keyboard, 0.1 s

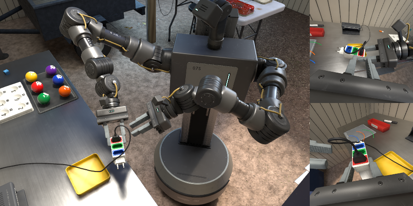R -137 708 538, 20 52 -83, -97 0 -23, 41. L -70 651 548, -85 49 -20, -24 -1 97, 28. Camera 1696, 0 69 72, 100 0 0

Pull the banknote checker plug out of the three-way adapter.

R> x10 L> a10 f3 s2
